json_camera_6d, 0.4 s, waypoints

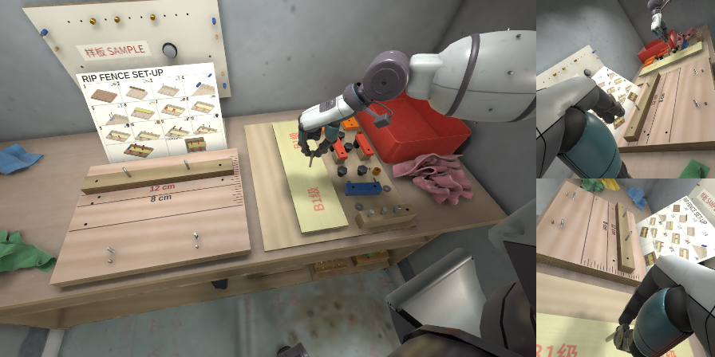R 125 -77 654, 1 60 80, -98 -16 13, 0, tips 22 43 153, 24 70 155, 9 56 79. L -712 95 445, 26 37 89, -71 70 -9, 119, tips 21 14 152, 30 -130 154, 6 -130 154. Base. Head -27 54. Camera 656, 0 -59 -81
{"right": {"position": [0.125, -0.077, 0.654], "rotation": [-0.212, 0.780, -0.588, -0.977, -0.164, 0.135], "gripper": 0.000, "thumb": [0.022, 0.043, 0.153], "index": [0.024, 0.070, 0.155], "middle": [0.009, 0.056, 0.079]}, "left": {"position": [-0.712, 0.095, 0.445], "rotation": [0.657, 0.610, -0.443, -0.709, 0.700, -0.088], "gripper": 0.119, "thumb": [0.021, 0.014, 0.152], "index": [0.030, -0.130, 0.154], "middle": [0.006, -0.130, 0.154]}, "base": [0.000, 0.000, 0.000], "head": [-0.478, 0.937]}

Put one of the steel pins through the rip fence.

{"right": {"position": [-0.024, -0.102, 0.672], "rotation": [-0.233, 0.781, -0.580, -0.972, -0.187, 0.140], "gripper": 0.000, "thumb": [0.023, 0.051, 0.150], "index": [0.025, 0.062, 0.152], "middle": [0.009, 0.055, 0.079]}, "left": {"position": [-0.712, 0.095, 0.445], "rotation": [0.657, 0.611, -0.442, -0.708, 0.701, -0.085], "gripper": 0.119, "thumb": [0.021, 0.014, 0.152], "index": [0.030, -0.130, 0.154], "middle": [0.006, -0.130, 0.154]}, "base": [0.000, 0.000, 0.000], "head": [-0.477, 0.937]}
